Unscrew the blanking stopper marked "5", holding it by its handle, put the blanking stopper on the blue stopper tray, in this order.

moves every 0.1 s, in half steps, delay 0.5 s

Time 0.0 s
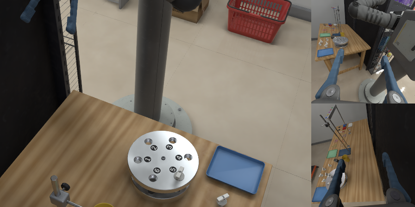C548 R438676468472559424408507539124e532670505 L597695576420528447445501583124e636742661

hold
R507504496502500499500
R520512489505498495500
R543524478511496490500
R564536467517494484500
R584548456522492481500
R598556449526490478500
R605560445527490476500
R607560446527490474500
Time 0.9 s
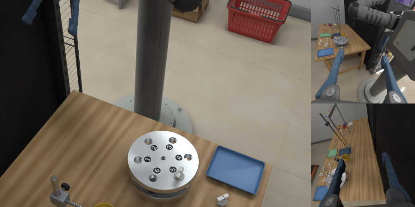C548 R441678467474562426408509539124e534671506 L597695576420528447445501583124e636742661

R607560446528490472500
R607560446528488472500
R607558446526488474500
R607558446523490475500
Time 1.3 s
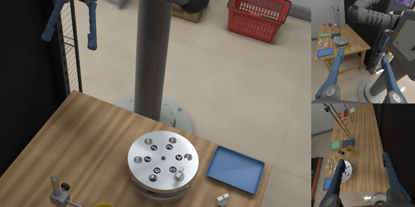C548 R457687458487574435408515536124e540675511 L597695576420528447445501583124e636742661

R607558446520492480500
R606558443512494487460
R604558443506494493460
R605558441501496496460
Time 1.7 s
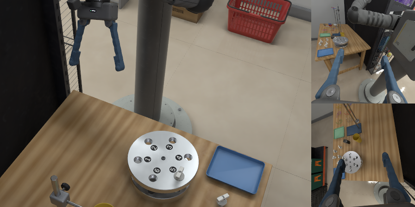C548 R476698448503585448409524533124e543676514 L597695576420528447445501583124e636742661

R604558443501496498500
R604560443502496501460
R600564444507496504464
R595570444515498506500
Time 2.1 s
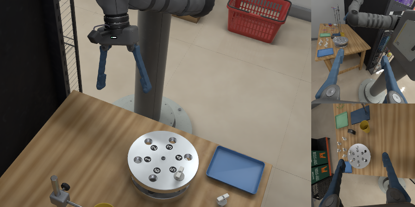C548 R494708438513589457410529532124e544684515 L597695576420528447445501583124e636742661

R589578445523498508500
R580586447529496510500
R567592451532496511500
R555594457532498513500
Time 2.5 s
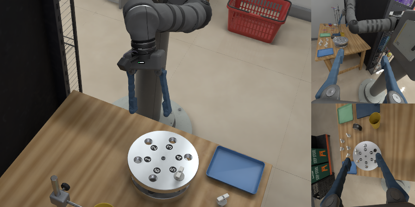C548 R513719428513591460409527531084e544697518 L597695576420528447445501583124e636742661

R538588465527498509500
R526580472523498508500
R514562479515498504500
R508544484512498503500
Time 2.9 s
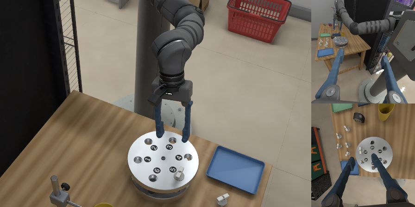C548 R528734419508597477407515534056e536699511 L597695576420528447445501583124e636742661

R503526490
R500512494
hold
hold
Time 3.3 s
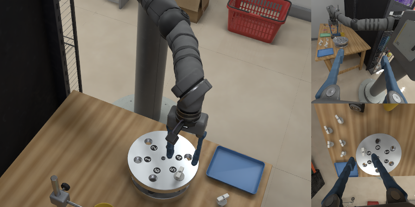C548 R533749414501600494406503534056e523694500 L597695576420528447445501583124e636742661

R499500498500500500500
hold
hold
hold
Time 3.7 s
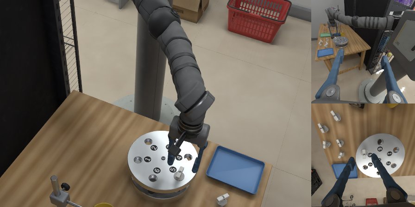C548 R534752413501600497406502534056e518691497 L597695576420528447445501583124e636742661

R500500500500500500478
R499508498500504500500
R495518497500508500500
R493532496501514498500
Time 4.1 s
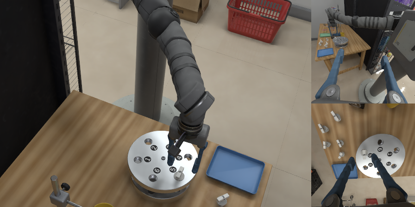C548 R534752413501600497406502534056e517691497 L597695576420528447445501583124e636742661

R493542496501518498500
R495544497
R497540497
R501532498498502499500
R500524500
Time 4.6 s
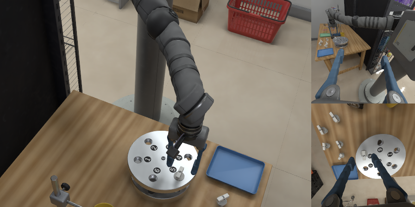C548 R533755412501600497407502538045e516691496 L597695576420528447445501583124e636742661

R500514500
R500506500500500500500
hold
R500500500500500500466
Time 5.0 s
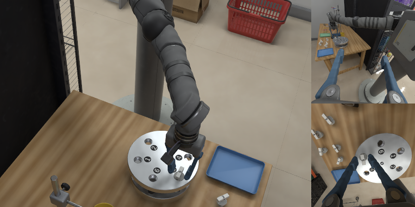C548 R532762412501600497410502543034e513693495 L597695576420528447445501583124e636742661

hold
hold
hold
hold
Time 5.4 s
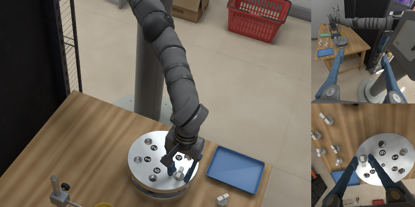C548 R532764412501600497410502544034e513694496 L597695576420528447445501583124e636742661

hold
R500500500500498500500
R500500500499476502500
R500500500499448502500
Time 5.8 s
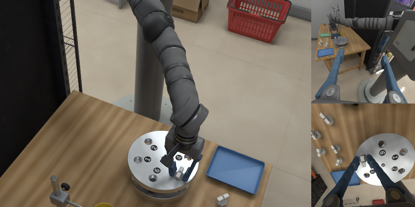C548 R532764412501600497410503543011e513694496 L597695576420528447445501583124e636742661

R500500500499412504500
R500500500499384504500
R500498500499368504500
R500498500499364504500
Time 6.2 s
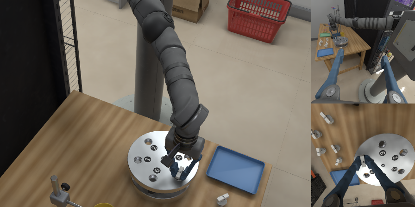C548 R532764412501600497408502540010e513694496 L597695576420528447445501583124e636742661

R500498500499364504500
R500498500498364506500
R500498500498362506500
R500500500499362504500
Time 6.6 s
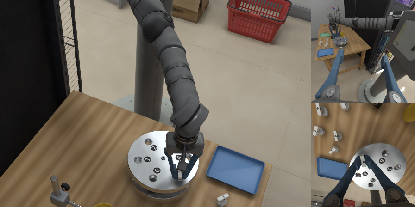C548 R532764412501600497402500478010e513694496 L597695576420528447445501583124e636742661

R500500500499364504500
R500500500499364504500
R500500500499364504500
R500500500499366504500
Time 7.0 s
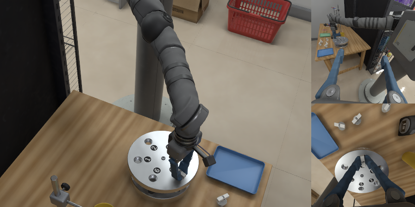C548 R532764412501600497450498413010e513693495 L597695576420528447445501583124e636742661

R500500500499384504500
R500500500499406504540
R500500500499442504540
R500500500499472502540
